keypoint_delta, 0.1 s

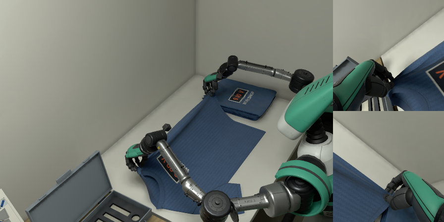R 182 1113 1741, 0 100 -1, -84 1 55, 2, tips 15 42 122, 19 59 125, 4 59 125, -12 53 122, -28 54 109. L -150 1109 1220, 1 100 1, 84 0 -54, 0, tips 18 -43 123, 24 -59 127, 3 -57 126, -12 -49 122, -27 -51 109. Base. Camera 1255, -2 57 82, 100 4 0

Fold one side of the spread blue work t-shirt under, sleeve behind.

R484521510496499502504499497t504531483i501479491m501489495r500500500l500500500 L484521509500499500500499500t503468482i495524489m501513494r500500500l500500500 B500500500
